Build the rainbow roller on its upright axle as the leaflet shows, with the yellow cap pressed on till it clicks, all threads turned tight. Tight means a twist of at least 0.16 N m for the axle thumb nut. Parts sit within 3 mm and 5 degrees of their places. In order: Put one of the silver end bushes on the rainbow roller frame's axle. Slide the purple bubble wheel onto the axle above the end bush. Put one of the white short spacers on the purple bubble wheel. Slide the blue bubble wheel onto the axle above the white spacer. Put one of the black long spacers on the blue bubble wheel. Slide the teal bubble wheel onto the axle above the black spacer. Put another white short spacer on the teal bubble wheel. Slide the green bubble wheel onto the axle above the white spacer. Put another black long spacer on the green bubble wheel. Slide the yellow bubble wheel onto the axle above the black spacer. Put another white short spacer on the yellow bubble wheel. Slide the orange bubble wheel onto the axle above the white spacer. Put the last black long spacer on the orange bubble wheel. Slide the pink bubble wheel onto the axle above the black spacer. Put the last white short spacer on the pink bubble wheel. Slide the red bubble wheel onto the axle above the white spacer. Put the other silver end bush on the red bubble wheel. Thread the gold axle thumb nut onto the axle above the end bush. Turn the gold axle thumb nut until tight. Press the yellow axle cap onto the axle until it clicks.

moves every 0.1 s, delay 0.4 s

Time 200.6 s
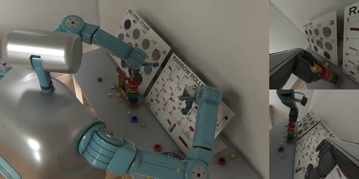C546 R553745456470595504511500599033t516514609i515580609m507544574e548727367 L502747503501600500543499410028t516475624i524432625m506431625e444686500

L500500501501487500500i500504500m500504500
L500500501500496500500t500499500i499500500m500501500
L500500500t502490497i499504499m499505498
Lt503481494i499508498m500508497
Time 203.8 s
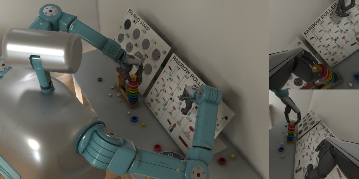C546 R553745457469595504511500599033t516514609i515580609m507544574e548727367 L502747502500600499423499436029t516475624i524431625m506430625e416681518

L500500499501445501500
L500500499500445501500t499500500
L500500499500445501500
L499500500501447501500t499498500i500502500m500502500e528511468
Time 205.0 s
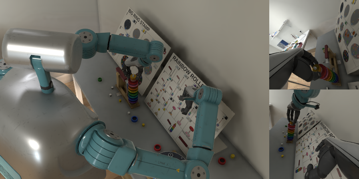C546 R553745457469595504511500599033t516514609i515580609m507544574e548727367 L501747503500600500590500456023t514472625i524435626m506435626e454689488

L500500500500513500500i498512497e493500510
L500500501500528500500m500510496e484500521
L500500501500544500500i499512496
L500499501500553499500e473482530
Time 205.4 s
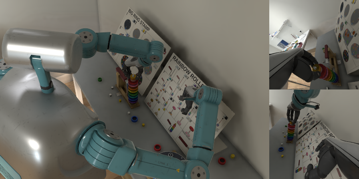C546 R553745456469595504511500599033t516514609i515580609m507544574e548727367 L502747502500600500588500453020t515470624i524435625m506436625e454689488

L500500501499554500500
L499500500499554500500
L499500500499554500500
L500500500500554500500
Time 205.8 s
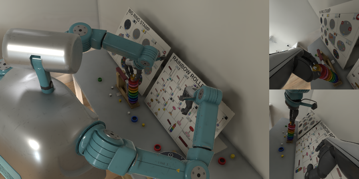C546 R553745456469595504511500599033t516514609i515580609m507544574e548727367 L502747503500600500547500412020t515471624i524435625m506437625e445685499

L500500500500554500500e457495525
L500500500499554500500
L500500500499554500500e459499518
L500500500499551499500
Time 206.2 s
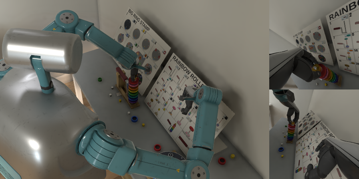C546 R553745457469595504511500599033t516514609i515580609m507544574e548727367 L502747503500600500468500405020t515470624i525435625m506437625e430681511

L500500500499547500500
L501500500499540500500t501486496i499507498m500506498
L502500500499528499500t500498500i500501500m500501500
L501500501500515499500t500501500i500499500m500499500e497502501
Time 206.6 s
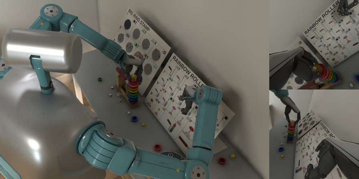C546 R553745457469595504511500599033t516514609i515580609m507544574e548727367 L501747503499600501410500456020t515470624i525435625m506436625e414681519

L500500500500499500500t500501500i500498500m500498500
L500500499500484501500t500501500i500498500m500498500
L500501499500469501500t500502500i500497500m500497500
L500500500500458500500i500498500
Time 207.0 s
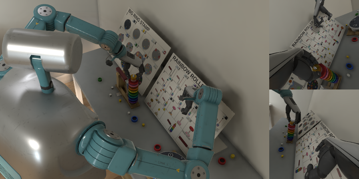C546 R553745457469595504511500599033t516514609i515580609m507544574e548727367 L502747503500600500400500497022t515472625i525435625m506436625e409683521

L501499501501451500500t501502500
L501499501501447500500m500499500
L501500501501445500500t500501500m500499500
L500500501501444500500i499499500e544502477
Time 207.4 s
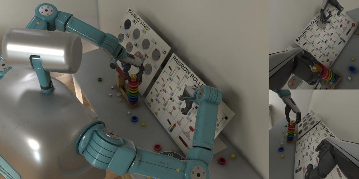C546 R553745457469595504511500599033t516514609i515580609m507544574e548727367 L501747502499600499406499467027t515474625i525432625m506433625e411681520

L499500500501444501500
L500500500501445501500
L500500499501445501500e537511471
L500500499501445501500
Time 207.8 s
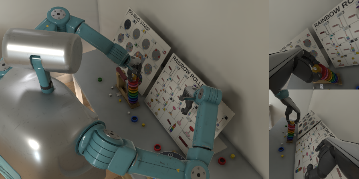C546 R553745456470595504511500599033t516514609i515580609m507544574e548727367 L502747503500600499457499410029t515476625i525431625m506432625e425682514

L500499500501446501500
L499501500501448501500t500497500i500502500m500502500e526512469
L499501499501460500500t500494500i500505500m500505500e520502474
L500499500501476500500
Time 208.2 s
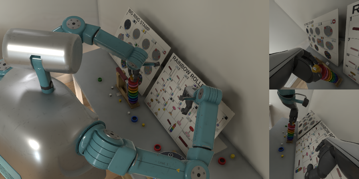C546 R553745457470595504511500599033t516514609i515580609m507544574e548727367 L502747503500600499537499407030t515476625i524430625m506431625e441685503

L500499501500489500500t500499500i500505500m500505500e506499491
Li500505500m500500499
Lt501490497i499503499m500504498
Lt502480495i499506498m500507497
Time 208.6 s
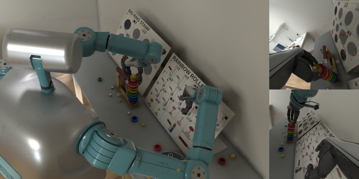C546 R553745456469595504511500599033t516514609i515580609m507544574e548727367 L502747502500600500588500453024t515473625i524434625m506434626e454690489

Lt503479494i499507497m500508497
L500500500500506500500t502482495i499507498
L500500500500514500500e493499510
L500500501500530500500e485500521
L500500501500546500500i499508498
